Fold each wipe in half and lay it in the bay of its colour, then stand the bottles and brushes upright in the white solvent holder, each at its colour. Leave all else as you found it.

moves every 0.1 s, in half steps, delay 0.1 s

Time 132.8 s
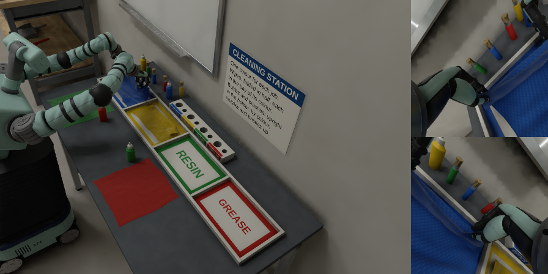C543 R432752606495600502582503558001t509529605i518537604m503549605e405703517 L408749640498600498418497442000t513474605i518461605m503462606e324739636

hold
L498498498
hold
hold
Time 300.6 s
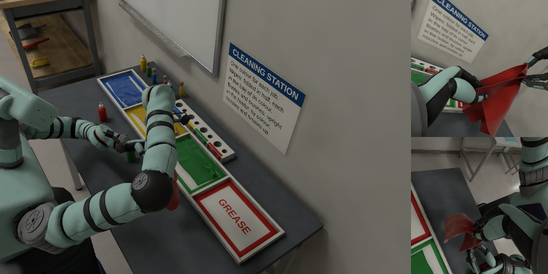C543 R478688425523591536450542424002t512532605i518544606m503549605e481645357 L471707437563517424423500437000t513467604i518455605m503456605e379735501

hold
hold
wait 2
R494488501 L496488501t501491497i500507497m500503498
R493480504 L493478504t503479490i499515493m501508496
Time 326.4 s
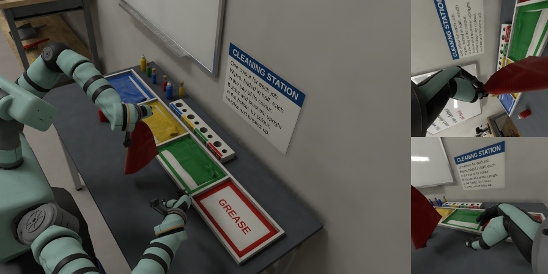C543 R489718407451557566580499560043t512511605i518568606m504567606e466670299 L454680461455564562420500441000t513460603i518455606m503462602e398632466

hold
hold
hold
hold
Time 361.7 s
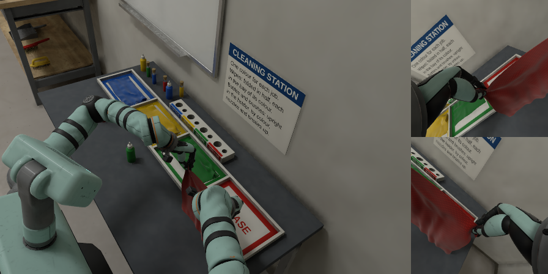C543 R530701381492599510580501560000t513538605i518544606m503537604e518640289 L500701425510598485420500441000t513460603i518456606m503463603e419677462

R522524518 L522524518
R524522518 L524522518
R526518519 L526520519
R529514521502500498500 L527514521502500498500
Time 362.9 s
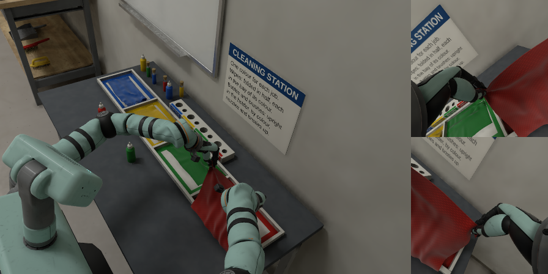C543 R551713397496599514581495559000t513538605i518543606m503537604e524648304 L520713440515598489420505440000t513460603i518456606m503463603e428690459

R529510521503500495500 L529510523503498495500
R529512523505502495500 L529512521503500495500
R529512521505502495500 L529512521503500495500
R526512519505500495500 L526512519505498493500
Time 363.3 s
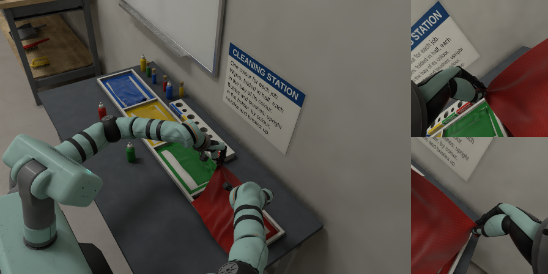C543 R558716402499599516581491558000t513538605i518543606m503537604e526652310 L528716445517598491421508440000t513460603i518456606m503463603e431693457

R524512518505502493500 L524512518505498493500
R522512516 L522512516503498495500
R519510515 L517512515503500495500
R515512511502500498500 L515512511
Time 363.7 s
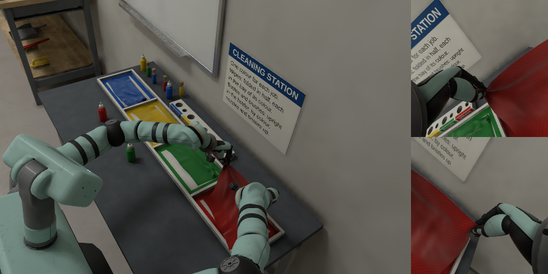C543 R564720406502598518581488557000t513538605i518543606m503537604e527656314 L534720450521598494422513439000t513460603i518456606m503463603e434695454

R512510510 L512510510
R510510508 L509510506
R507508505 L507508505
R507506503 L505506505
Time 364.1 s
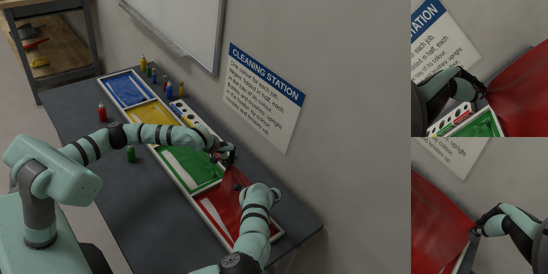C543 R567723409503598519581487558000t513538605i518543606m503537604e527659318 L537723452521598494422514440000t513460603i518456606m503463603e436697453

R504504501 L503504504
R500502500
R498498500
hold
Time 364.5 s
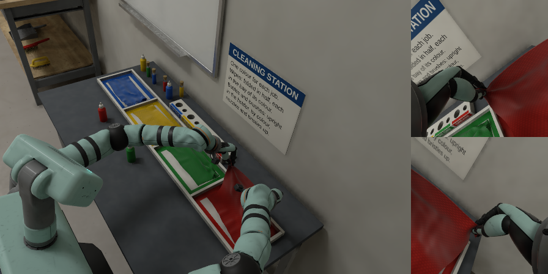C543 R568724409503598519581487558000t513538605i518543606m503537604e528660319 L538724453521598494422514439000t513460603i518456606m503463603e436698452

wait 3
R497496496
L497496496
hold
R498496498
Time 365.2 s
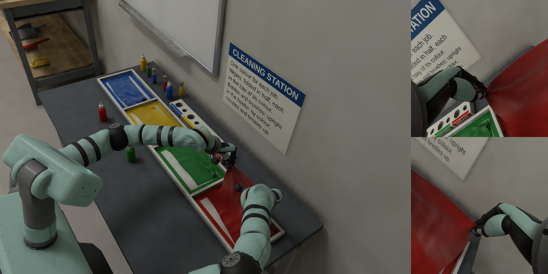C543 R568724409503598519581486558000t513538605i518543606m503537604e528660319 L538724453522597494422514439000t513460603i518456606m503463603e436698452

hold
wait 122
R501496504 L498498500502498500500
R506496509 L500498502504498499500
R511500512 L503502504505500497500
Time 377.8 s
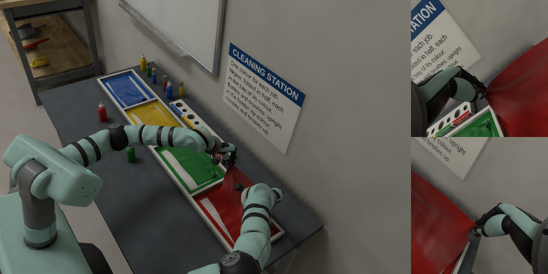C543 R569724410503598519581487558000t513539605i518544606m503537604e528661319 L538724453522598496422515439000t513460603i518456606m503463603e436698452

R515500515 L503504505505500497500
R518502519500500498500 L505508507507498496500
R522504520499500496500 L508512509507498495500
R522510520497500496500 L510516510505498495500
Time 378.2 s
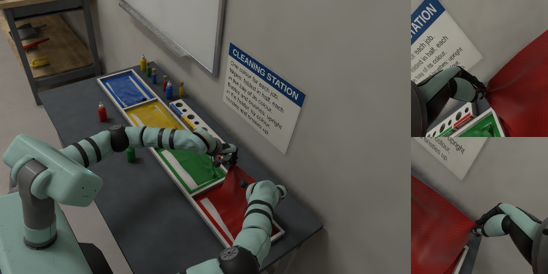C543 R573725414503598518580486558000t513539605i518544606m503537604e527664324 L540726454524597500423519439000t513460603i518456606m503463603e437699451

R522514518497500496500 L510518510503498495500
R519518515497500495500 L507524507503500495500
R510524508495502495500 L505528503503500495500
R495528497 L500526500
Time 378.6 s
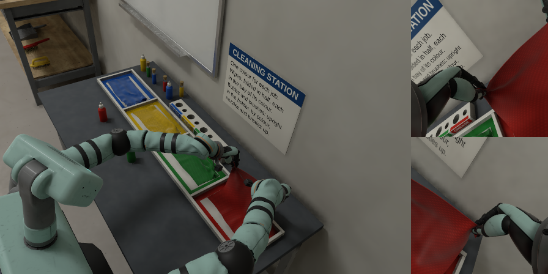C543 R578729418506599515580486558000t513539605i518544606m503537604e527670331 L542732457527596503424523440000t513460603i518456606m503463603e438702450

R484528489497500496500 L498522498502500498500
R478526482497500496500 L495520497502500498500
R474524481 L495516497
R472522481498500498500 L491516494
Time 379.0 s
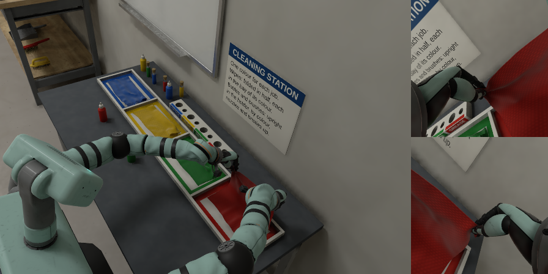C543 R575736416508599513580486558000t513539605i518544606m503537604e527670331 L542737457529596504424525440000t513460603i518456606m503463603e437705450

R471520479 L486516491
R469518480498500498500 L484514489
R469514480 L481512485
R471514477 L478512484
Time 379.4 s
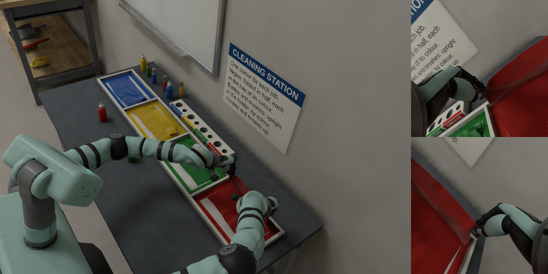C543 R569741412509599512580486558000t513539605i518544606m503537604e528669328 L540742455529596504424525440000t513460603i518456606m503463603e435708451

R471516477 L478512484e489508506
R471516479498500500500e501498496 L479514486e489508506
R474514481e500498498 L479514488e491512504
R478514484 L483514487e492512502
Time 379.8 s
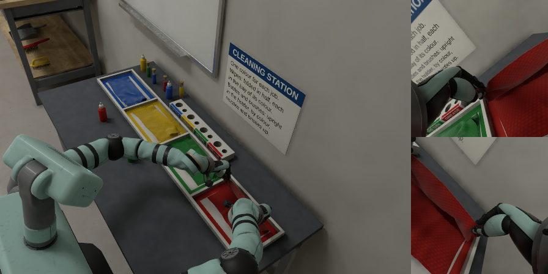C543 R563745407510599511580486559000t514539605i518544606m503537604e528667325 L535745452529596504424525440000t513460603i518456606m503463603e432711453

R481512485 L485512487
R483510487 L486510491
R485508489 L488506492
R488506490 L491506494
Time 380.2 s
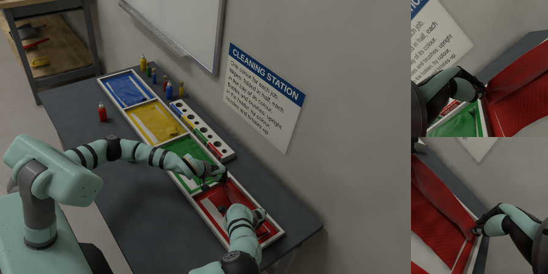C543 R560748404509599511580486559000t514539605i518544606m503537604e529667323 L533748450529596504424525440000t513460603i518456606m503463603e430713453

R491502494 L493504495
R495500497 L495500497
R498498498
hold
hold
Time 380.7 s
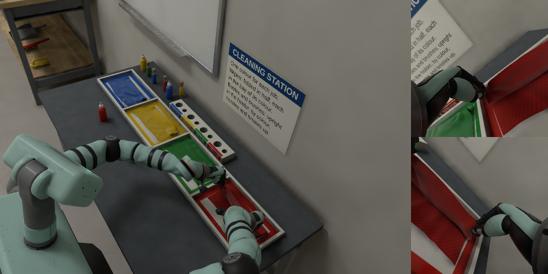C543 R559749404509599511580486559000t514539605i518544606m503537604e529668322 L532750449529596504424525440000t513460603i518456606m503463603e429714454

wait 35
R495500495 L493500495502500500500
R493506493 L489504494
R490510492 L486510493502498498500
R486512491502500498500 L484514489
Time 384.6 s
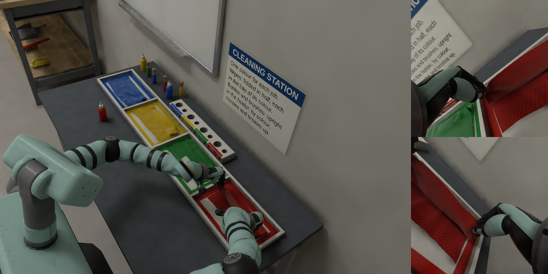C543 R558750403509599511580486559000t514539605i518544606m503537604e529668322 L531750448529596505424526440000t513460603i518456606m503463603e428715454

R485514489 L484516489502500498500
R487516488 L484516489503500495500
R490518490502500500500 L484518491
R490518492502500498500 L486516491501500496500
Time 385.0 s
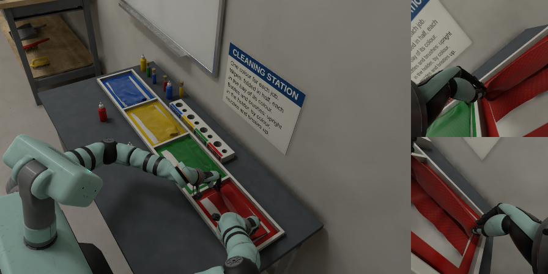C543 R556754401510599511580485559000t514539605i518544606m503537604e530670321 L528754446531595506425528440000t513460603i518456606m503463603e425719454

R490518492 L486518491503500495500
R492516491 L488516492
R493512493502500500500 L491514494504498497500
R495510495 L493510495
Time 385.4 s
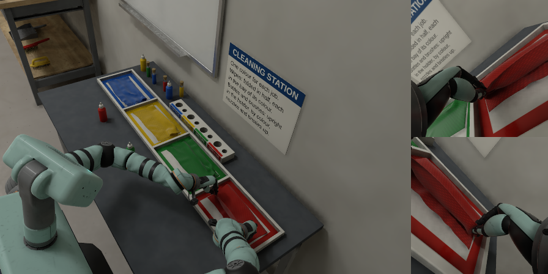C543 R554759399511599512579484559000t514539605i518544606m503537604e531673321 L525759445533594508426531440000t513460603i518456606m503463603e422722454

R497508495 L495508495502500498500
R497504496500500498500 L495504497502500498500
L496500499
hold
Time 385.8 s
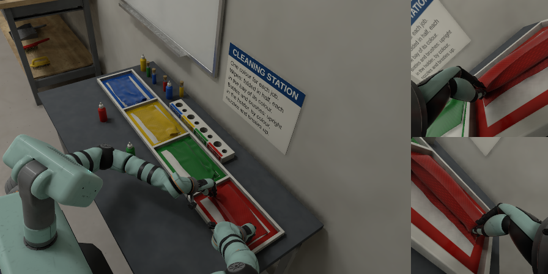C543 R553761399512598513579483558000t514539605i518544606m503537604e531675321 L524761444535593510427533440000t513460603i518456606m503463603e422725453

hold
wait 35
R500492500 L500492502
R503486504 L505486503498500502500e509484502
R507480505 L507480505496500503500
